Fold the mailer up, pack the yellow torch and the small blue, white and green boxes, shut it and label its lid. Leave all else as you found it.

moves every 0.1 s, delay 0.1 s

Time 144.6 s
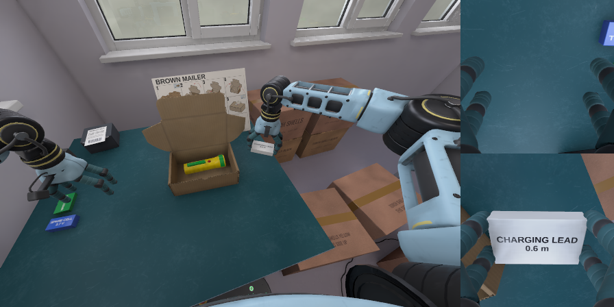C548 R530606354500600501597501476078t519453631i519548631m481547631r481452631e588545303 L398602306500600500402500479093t519555631i519445632m481445632r481555631e372556234 E491547

R440488464499483500500
R430498471499482500500e454495517
R425504476499482500500e445496517
R423506478500482500500
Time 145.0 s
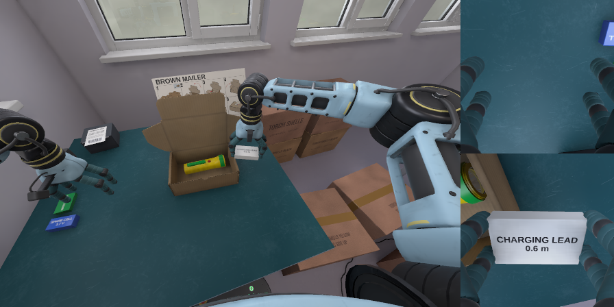C548 R509602343500600500600500497078t519453631i519548631m481547631r481452631e576542307 L398603306500600500402500479093t519555631i519445632m481445632r481555631e372556234 E491547

R423507478500483501500
R422507478500483501500
R426507479500484501500
R446505484500488501500
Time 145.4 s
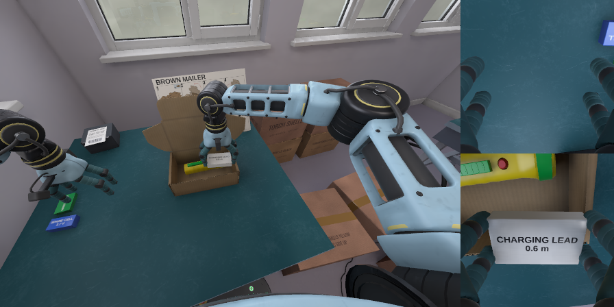C548 R487604337501600500599499514078t519453631i519548631m481547631r481452631e561542310 L398603306500600500402500479093t519555631i519445632m481445632r481555631e373556234 E491547

hold
hold
R499500499
hold
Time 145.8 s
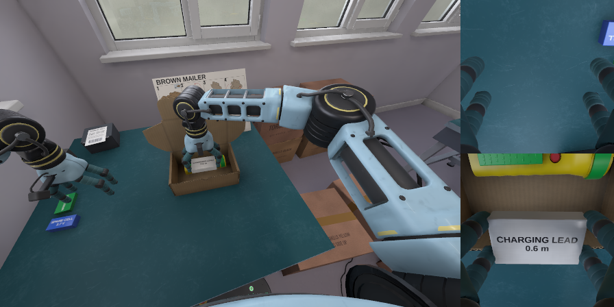C548 R477605334500600499598500521078t519453631i519548631m481547631r481452631e549544310 L398603306500600500402500478093t519555631i519445632m481445632r481555631e373556234 E491547

hold
R501514499
R501528499
R502540499
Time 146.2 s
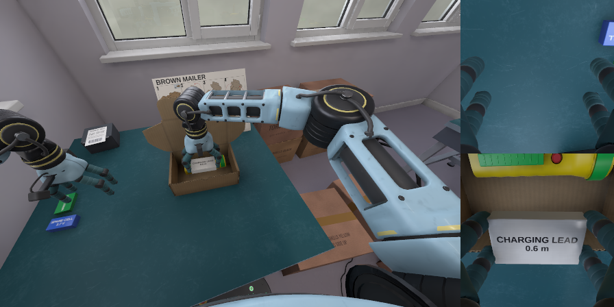C548 R476609334500600500598500521078t519453631i519548631m481547631r481452631e549545310 L398603306500600500402500479093t519555631i519445632m481445632r481555631e373556234 E491547

R501544500
R502545500
R501542499
R502536499
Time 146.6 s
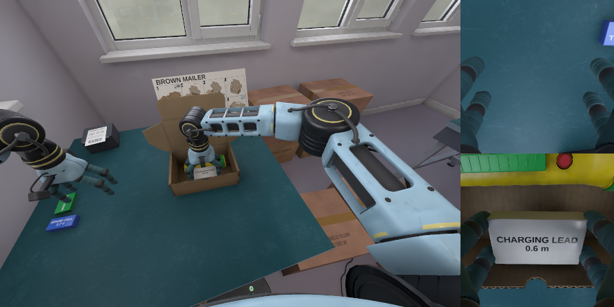C548 R476621334500600499598500522078t519453631i519548631m481547631r481452631e548551311 L398603306500600500402500479093t519555631i519445632m481445632r481555631e373556234 E491547

R501527499501500501500
R502516499
R501508499
hold
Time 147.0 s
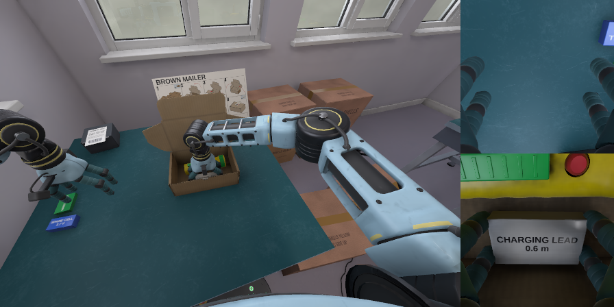C548 R476630334500600500598500522078t519453631i519548631m481547631r481452631e547556311 L398603306500600500402500479093t519555631i519445632m481445632r481555631e373556234 E491547

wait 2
R501498499t500510500i500484500m500484500r500516500
R501496499t500504500i500495500m500495500r500505500
R501489499t500499500i500501500m500501500r500499500
R501480500t500497500i500503500m500503500r500497500
